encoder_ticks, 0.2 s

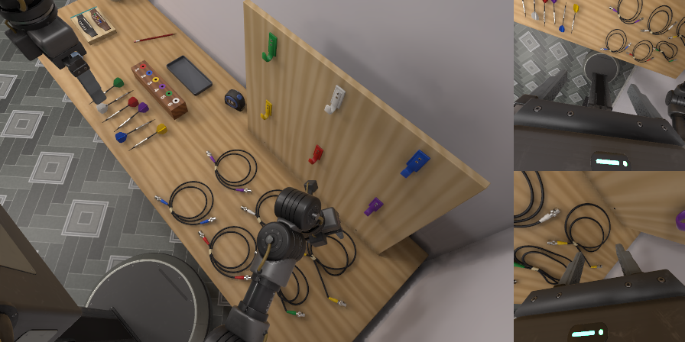R joints 21 21 -21 94 5 -98 -40, 573 -371 140, 28 -37 -89, 70 -55 45, 58. L joints 124 19 -84 127 -84 36 -159, 371 111 515, 0 0 -100, 0 -100 0, 110. Torso joints 878. Base. Camera 295 -382 941, 33 30 -90, 68 -73 1
2289,2289,1813,3120,2110,934,1596,58,3455,2269,1096,3488,1097,2454,240,110,878,0,0,2048

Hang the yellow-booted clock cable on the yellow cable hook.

2311,2237,1926,3013,2147,943,1592,51,3454,2269,1096,3488,1097,2454,239,110,878,0,0,2048
